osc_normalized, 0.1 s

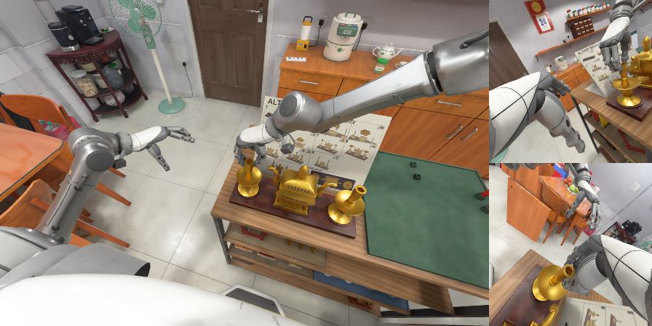R 507 127 176, 0 0 -100, -2 100 0, 19, tips 16 33 134, 26 70 135, 6 66 135, -11 44 69. L 469 362 177, 25 -38 -89, -88 30 -38, 104, tips 9 10 133, 25 -112 135, 6 -113 135, -11 -113 131. Base. Camera 128 25 652, 60 19 -78, 30 -95 0

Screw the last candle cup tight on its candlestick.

[-0.003, -0.005, 0.005, 0.000, 0.000, -0.275, 0.92, 0.001, 0.017, -0.001, -0.005, -0.010, -0.001, 0.001, -0.011, -0.006, 0.000, 0.004, -0.011, 0.002, -0.002, 0.000, 0.000, 0.000, 0.000, -1.00, 0.000, 0.000, 0.000, 0.000, 0.000, 0.000, 0.000, 0.000, 0.000, 0.000, 0.000, 0.000, 0.000, 0.000, 0.000]
